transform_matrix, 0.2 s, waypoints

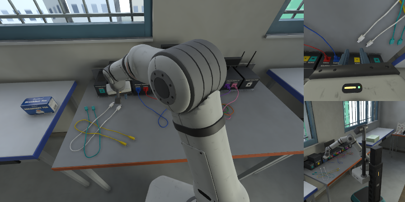R 441 488 102, 30 18 -94, -52 86 0, 33. Base. Head 17 46. Camera 1 175 603, 66 21 -72, 30 -95 0
matrix: -0.804 -0.516 0.296 0.441 -0.484 0.856 0.178 0.488 -0.345 0.000 -0.939 0.102; gripper: 0.033
base: 0.000 0.000 0.000
head: 0.304 0.800

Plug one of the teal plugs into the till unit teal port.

matrix: -0.769 -0.575 0.280 0.388 -0.536 0.818 0.206 0.523 -0.347 0.009 -0.938 0.095
